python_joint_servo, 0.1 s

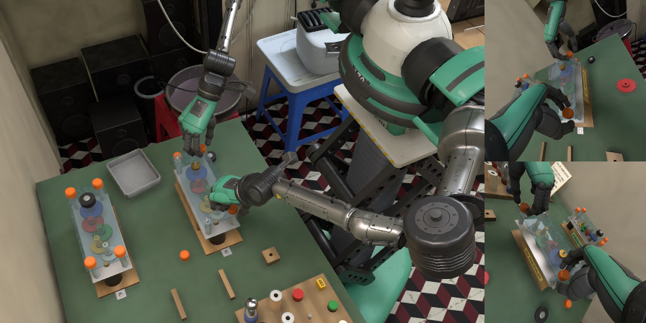R joints 67 69 -86 124 49 -46 37, 423 -166 142, 0 0 -100, 86 50 0, 27, tips 14 26 124, 24 67 125, 6 68 125, -10 41 65, -21 39 58. L joints 94 45 -113 111 80 -32 4, 426 39 142, 0 1 -100, -42 91 1, 28, tips 15 -26 124, 24 -69 126, 6 -68 125, -10 -41 66, -22 -39 59. Torso joints 325. Base. Camera 664 627 1085, -26 -58 -77, -91 41 0
right.servo_j([1.165, 1.211, -1.501, 2.172, 0.860, -0.811, 0.644])
right.gripper.move(0.027)
right.move_thumb(0.014, 0.026, 0.124)
right.move_index(0.024, 0.067, 0.125)
right.move_middle(0.006, 0.068, 0.125)
right.move_ring(-0.010, 0.041, 0.065)
right.move_little(-0.021, 0.039, 0.058)
left.servo_j([1.635, 0.785, -1.971, 1.934, 1.392, -0.566, 0.066])
left.gripper.move(0.028)
left.move_thumb(0.015, -0.026, 0.124)
left.move_index(0.024, -0.069, 0.126)
left.move_middle(0.006, -0.068, 0.125)
left.move_ring(-0.010, -0.041, 0.066)
left.move_little(-0.022, -0.039, 0.059)
torso.move(0.325)
base.move(0.000, 0.000, 0.000)

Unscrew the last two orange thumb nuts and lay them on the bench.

right.servo_j([1.110, 1.166, -1.463, 2.228, 0.629, -1.013, 1.060])
right.gripper.move(0.026)
right.move_middle(0.006, 0.068, 0.126)
right.move_ring(-0.010, 0.040, 0.065)
right.move_little(-0.021, 0.039, 0.059)
left.servo_j([1.552, 0.759, -1.860, 1.807, 1.775, -0.682, -0.553])
left.move_index(0.024, -0.068, 0.126)
left.move_middle(0.006, -0.069, 0.125)
left.move_ring(-0.009, -0.041, 0.066)
left.move_little(-0.021, -0.039, 0.059)
